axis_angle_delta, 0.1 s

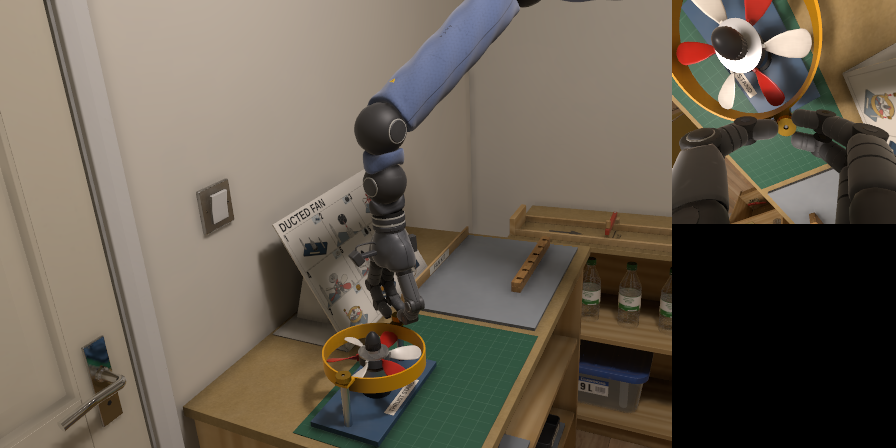R 746 -177 108, -4 3 -100, 76 -65 -5, 15, tips 0 -18 158, 15 18 160, -15 20 160. Base. Camera 359 820 705, 42 -84 -35, -91 -41 -10

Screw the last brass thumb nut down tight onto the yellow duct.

position: 0.0 0.1 -0.1; rotation: -0.01 -0.01 -1.00 25.6; gripper: 0.0; thumb: 0.0 1.2 -0.7; index: 0.0 -1.2 -0.6; middle: 0.0 -1.3 -0.6
